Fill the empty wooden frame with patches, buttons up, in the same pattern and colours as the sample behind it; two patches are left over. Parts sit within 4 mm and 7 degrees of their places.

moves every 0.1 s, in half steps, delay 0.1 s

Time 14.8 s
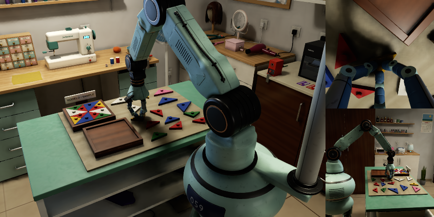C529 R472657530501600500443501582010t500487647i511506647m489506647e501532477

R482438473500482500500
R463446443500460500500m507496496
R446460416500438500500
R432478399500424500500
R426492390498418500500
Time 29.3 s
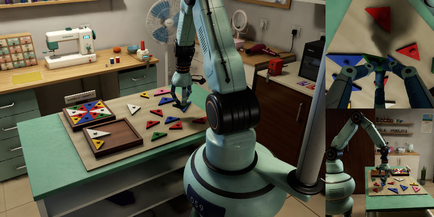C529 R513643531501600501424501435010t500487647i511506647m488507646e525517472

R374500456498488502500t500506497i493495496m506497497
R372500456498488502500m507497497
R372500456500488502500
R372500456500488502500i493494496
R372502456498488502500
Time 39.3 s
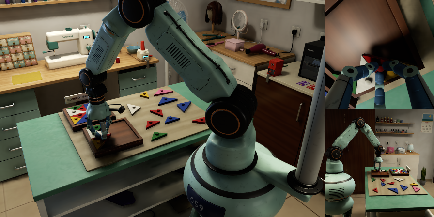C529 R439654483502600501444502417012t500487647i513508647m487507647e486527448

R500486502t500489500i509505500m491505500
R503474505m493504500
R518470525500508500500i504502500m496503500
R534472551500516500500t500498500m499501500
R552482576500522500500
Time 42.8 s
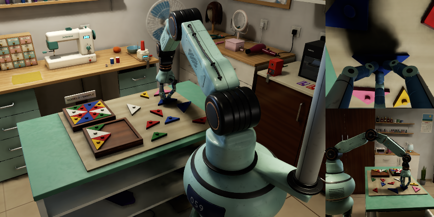C529 R502658575501600501400501501011t500488647i513507647m488507647e519551502

R495456491500506500500t500507497i492495496m507496496
R490442478500516500500i492495496m507496496
R474444451500534500500i493495496
R456454423498554500500
R446474403498568502500
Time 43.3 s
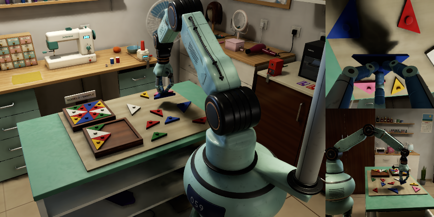C529 R496645565501600501403501526009t500490647i512507647m488507646e517538492

R443490393498574502500
R441498392498576500500
R440500390498578500500
R441500392500576502500
R441500392500576502500
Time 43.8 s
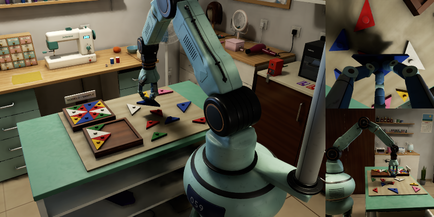C529 R480643536501600501443500582009t500490647i512507647m488507646e509525475

R440500390498576502500
R441500392498576502500
R441500394498576500500
R441500392498578500500
R440500390500578502500
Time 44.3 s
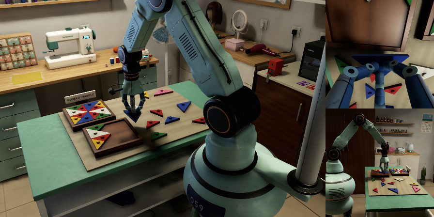C529 R465643507501600501510499599009t500490647i512507647m488507646e502519458

R442500391500576502500
R443502395498574500500
R446506401498572500500
R457514420498558502500
R469518442498542502500
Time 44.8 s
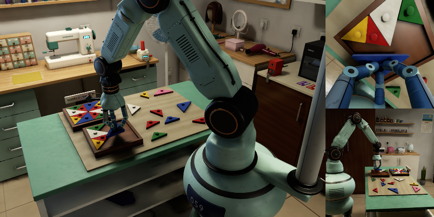C529 R450645480501600501568498573009t500490647i512507647m488507646e496517444

R483518471498524500500
R492514490500510500500
R498508498500502502500
hold
hold
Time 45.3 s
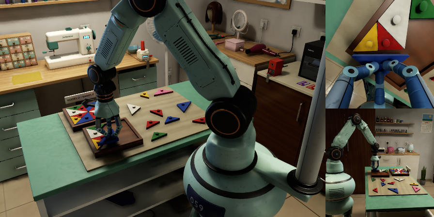C529 R448648476501600500576499565009t500490647i512507647m488507646e494519443

R500500502
hold
hold
R498508500502496498500
R496516499505494497500
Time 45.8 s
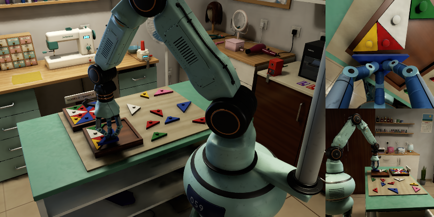C529 R448649476501600501575498566009t500490647i512507647m488507646e493519443

R496520499502496498500
R498520498
R499518496
R495514495
R497508495
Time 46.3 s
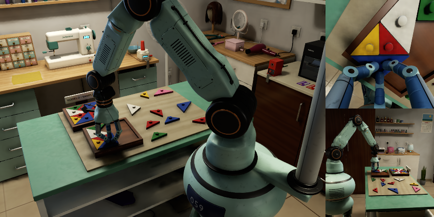C529 R447653475502600502574497568009t500490647i512507647m488507646e490522444

R498502498
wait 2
Rt500502499i496497498m504498498
R500500500t500499500i499500500m501500500
Rt500498500i502501500m498501500
R500498500t500496500i504502500m496502500
R500488500t500488500i509505500m491505500
R504476503500498500500i508504500
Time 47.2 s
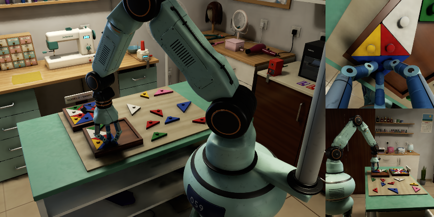C529 R447653475502600502574497568015t500486647i515509647m486508646e490522444

R525472510500494500500i504502500m496503500
R549474521500488500500t500498500
R574482531500482500500
R591490540498478500500
R602496544498476500500
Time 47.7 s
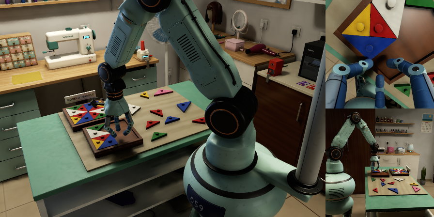C529 R462647481501600501564498577030t500477647i520512647m480512647e501515445

R606500545500476500500
R604504544500476500500
R598508543498476498500
R583516537498480498500
R559524524500486498500
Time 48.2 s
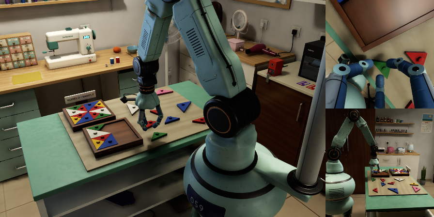C529 R486648492501600500548500588030t500477647i520511647m480512647e510512451

R532524514
R511518506
R502512500
R500504500
hold
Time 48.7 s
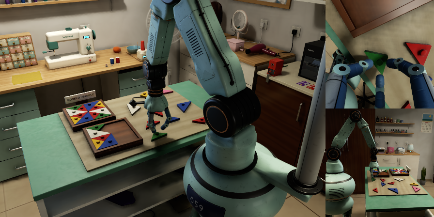C529 R492652494501600500544499590030t500477647i520511647m480512647e511513456

R500500500500498500500
R500500500
hold
R500502500t500506500i495497500m504497500
R500516498
R500530498t500506500i495497500m504497500
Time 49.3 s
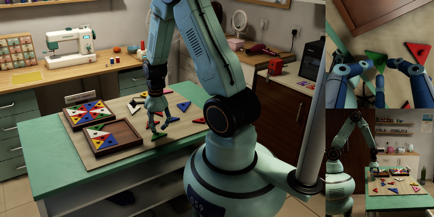C529 R492653494501600500543499590026t500480647i518510647m482511647e510514457

R500530500t500506500i495497500m504497500
R500518500t500506500i495497500m504497500
R500508500t500506500i495497500m505497500
Rt500501500i495497500m505498500
Ri499500500m503499500
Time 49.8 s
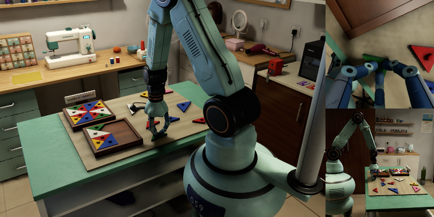C529 R492658494501600500543499590011t500488647i512507647m487507647e508516460

R500502500t500505498i495497497m504498497
R500492498t500508496i492496495m507496495
R500476498
R492456497
R481442491500502500500
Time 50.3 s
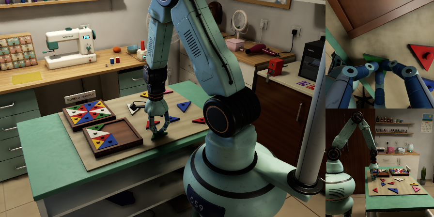C529 R492654494501600500543499590009t500489646i511507647m488507646e511514456

R451444479500508500500i493495496
R422456468500512500500
R403476461498514500500
R400494458498514500500
R415512465500512502500
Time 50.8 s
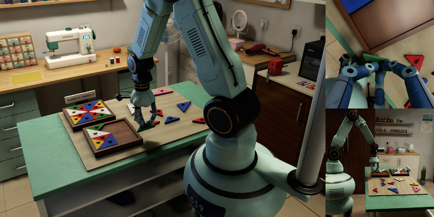C529 R477643488501600500550499587009t500489646i511507647m488507646e509511446

R439520475500508502500
R468520486
R489516496
R498508500
hold
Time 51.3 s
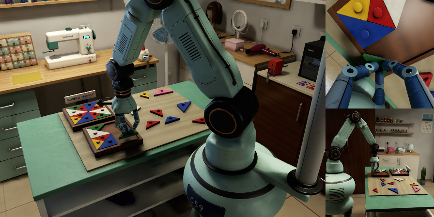C529 R463648482501600500555499583009t500489646i511507647m488507646e501515446

hold
hold
R500510500500498500500
R498518500
R498522500500498500500
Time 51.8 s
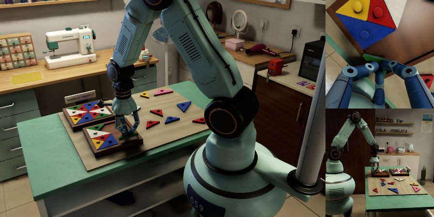C529 R463650482501600500555499584009t500489646i511507647m488507646e500516447

R498520500
R500518498
R502514498
R502508498
hold
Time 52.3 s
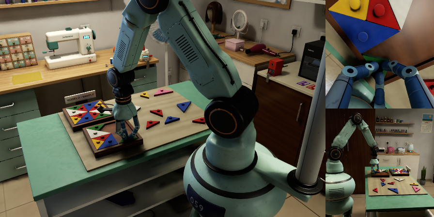C529 R463654481501600500554499584009t500489646i511507647m488507646e497518448

hold
R500500500t500503499i496497498m504498498
Rt500499500i499500500m500500501
R500498500t500498500i502501500m498501500
Rt500496500i504502500m496502500
R500488500t500490499i509505499m492505499
R506476503500502500500t500491500
R524472512500508500500i505503500m496503500
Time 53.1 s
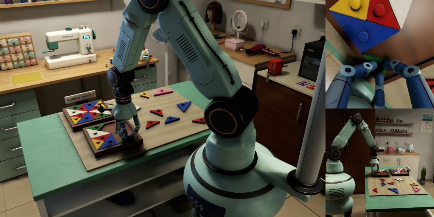C529 R463652481501600500554499584023t500481646i517510646m482510646e499516447

R549474525500518500500
R572482539500528500500
R591490548500536500500
R598496554500538500500
R604498555500540500500
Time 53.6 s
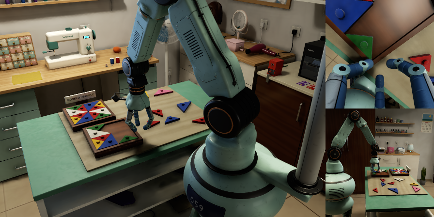C529 R480647490500600500572500569030t500477647i520512646m480512646e510512451

R606500555500542498500
R606500555500542498500
R606502557502542498500
R606502557502540498500
R604500556500540498500
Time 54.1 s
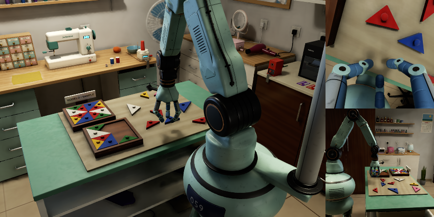C529 R509647505500600500593500537030t500477647i520512646m480512646e523511460

R604500556500540498500
R604504555501540496500
R601508552501540496500
R582518543500532498500
R559524533502522498500
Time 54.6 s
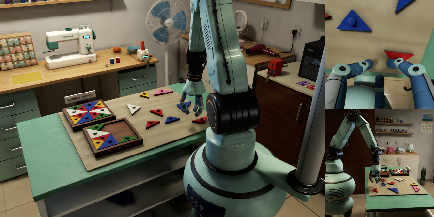C529 R536648519500600499600500501030t500477647i520512646m480512646e536514471

R533524520502512498500
R513518508
R502510502500502498500
hold
hold
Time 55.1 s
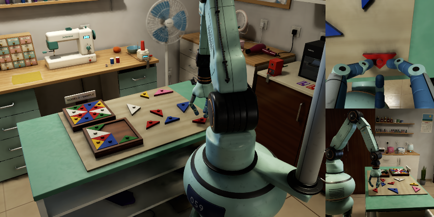C529 R542652523501600500600499493030t500477647i520512646m480512646e538516475

hold
R498518498t500505500i496497500m504498500
R498534498
R498530500t500505500i496497500m504498500
R500518500t500505500i496498500m504497500
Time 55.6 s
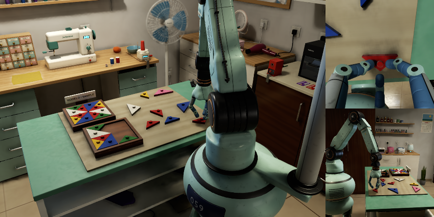C529 R542656522501600500600499493024t500481647i518510647m482511646e538518478

R500508500t500505500i496498500m504497500
Rt500505500i496498500m504497500
Rt500505500i496498500m504498500
R500500500t500505500i495497500m504498500
R500488500t500500499i500500499m502499500
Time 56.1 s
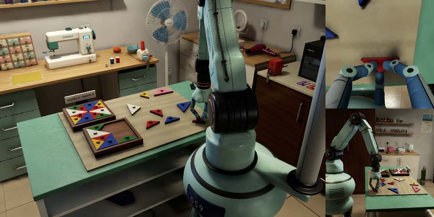C529 R541658523501600500600499493011t500488647i513507647m487507647e538519479

R498474498500498500500t500503498i495497497m504498498
R489454494500494500500t500506496i492495495m507496495
R472440487500486500500t500506497m507496496
R440446473500468500500
R408460460498452500500
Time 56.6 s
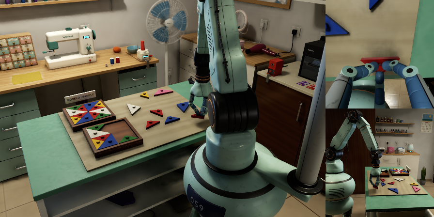C529 R539649521501600500600499498010t500489646i512507646m489507646e536514472

R387478452498442500500
R379492449498438502500
R377498446500436502500
R373500446500436502500
R373500446498436502500
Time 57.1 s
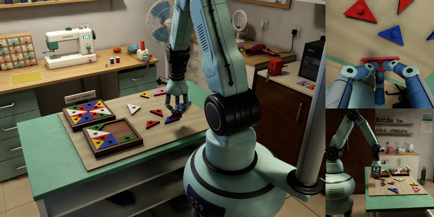C529 R506643507501600501584498554010t500489646i512507646m488507646e520510456

R375502446498436502500
R375502446498434502500
R375500446498436502500
R379502449500438502500
R385506450500440502500
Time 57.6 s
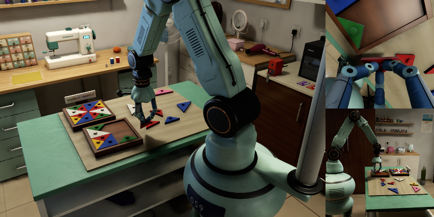C529 R473643493502600500540499592010t500489646i512507646m488507646e506513449

R406514459498452502500
R430518470498464502500
R462520485500480502500
R485516495500492502500
hold
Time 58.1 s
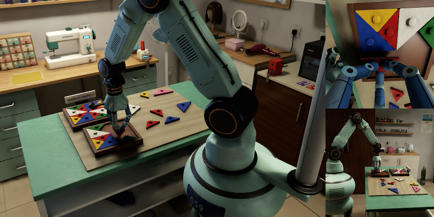C529 R455647485502600501507499600010t500489646i512507646m488507646e497518448

R500502500
hold
hold
R500510500501500504500
R500520498503500507500
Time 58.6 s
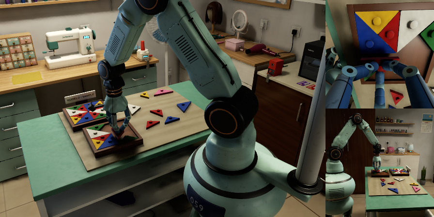C529 R455648485500600501507499600010t500489646i512507646m488507646e497518448

R502524498
R500522498
R501518496
R501514494
R501508494
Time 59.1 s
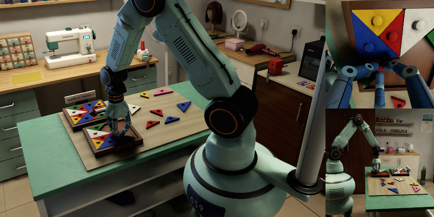C529 R455654484498600501507499600009t500489646i512507646m489507646e494520449

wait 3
Rt500502499i497498498m503498498
R500500500t500501500i499500500m501500500
Rt500498500i502501500m498501500
R500498500t500495500i503502500m496502500
R500490500t500489500i508504500m492505500
R504478503
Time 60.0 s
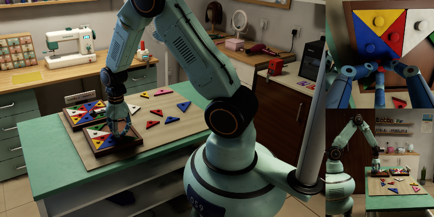C529 R455653483498600501507499600016t500485646i514509647m486508646e495520448

R515472517500504500500i505502500m495503500
R530472536500508500500
R547480555500512500500
R559488569500514498500
R568494577499516496500
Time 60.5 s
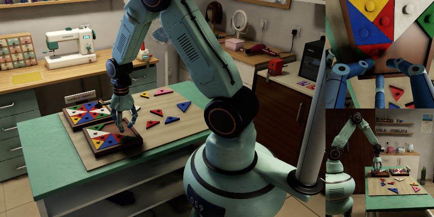C529 R463647492498600501514499599030t500477646i520511647m480512646e502516452

R570500579499516496500
R569504581500516498500
R568510577500516498500
R555518560500512498500
R537524543500508498500
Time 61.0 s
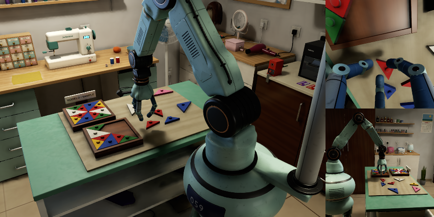C529 R481648513500600500528500596030t500477646i520511647m480512646e508519465

R520522524500506498500
R507518509
hold
hold
R500500498
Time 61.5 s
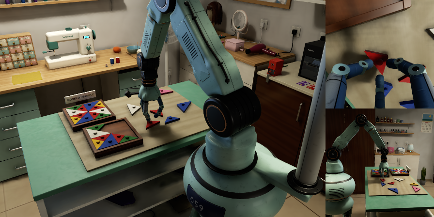C529 R485652517501600500531500595030t500477646i520511647m480512646e508521469

hold
R500504500t500504500i495498500m503498500
R500518500
R500530500t500504500i495498500
R502528498500498500500t500504500i495497500m503498500
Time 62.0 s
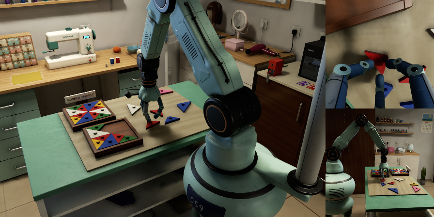C529 R485655517501600500531500595024t500481646i517510647m482511646e507523470

R500518500t500504500i495497500m503498500
R500508500t500504501i495497500m503498501
Rt500504500i495497500m503498500
Rt500505500i501500500m504498500
Rt500506500i501500500m505497500
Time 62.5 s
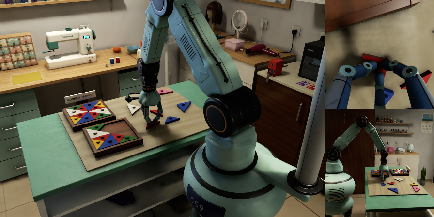C529 R485658517501600500530499595013t500486647i511507647m486508647e506524471

R502492498t500500499
R500478498t500502499i495497498m502498499
R492460497500494500500t500505497i491495496m505496496
R481446493500486500500t500505498i493496497m504497497
R456446482500466500500
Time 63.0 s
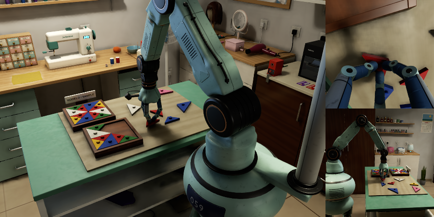C529 R484652517501600500527500596010t500487647i511506647m488507647e508520467

R427454473500444500500i496497498
R410472466500432500500m505498497
R403486463500426500500i495497497
R401496463500424500500t500505498
R401500463498424500500m505497497
